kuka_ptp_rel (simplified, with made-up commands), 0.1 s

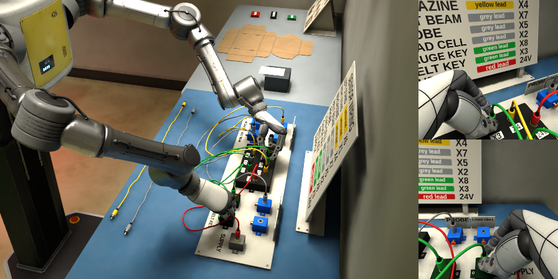R joints 75 56 -99 81 -137 22 -68, 743 -224 75, 18 49 -85, 94 -34 0, 1, tips 16 37 135, 17 62 137, 7 47 71, -11 45 63. L joints 74 32 -101 65 59 -10 85, 822 40 74, -3 -53 -85, -100 9 -2, 1, tips 16 -38 135, 17 -62 136, 7 -47 72, -11 -46 63. Torso joints 821. Base. Camera 908 -1108 926, -20 80 -57, 97 24 1

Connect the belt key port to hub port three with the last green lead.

R: PTP_REL {A1 0.02, A2 -0.05, A3 -0.06, A4 -0.09, A5 0.07, A6 -0.05, A7 -0.03}
R: GRIP(0.0)
L: PTP_REL {A1 0.04, A2 -0.06, A3 -0.11, A4 -0.09, A5 0.18, A6 0.08, A7 -0.08}
L: GRIP(0.0)
